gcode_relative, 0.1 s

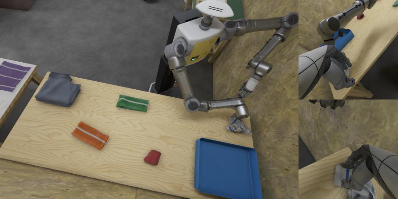R 642 137 87, -1 0 -100, 28 96 0, 45, tips 14 20 134, 25 82 135, 7 82 135, -11 82 131. L 498 217 203, 0 0 -100, -53 85 0, 35, tips 14 -25 134, 25 -76 135, 6 -76 135, -11 -77 131. Base. Camera 574 -748 1150, -34 26 -90, 48 87 8

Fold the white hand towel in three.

T1 G91 G1 X0.8 Y2.7 Z-9.4 A0.1 B-0.4 C1.8 S45.4
T2 G91 G1 X0.0 Y0.0 Z0.0 A0.0 B0.0 C0.0 S34.8
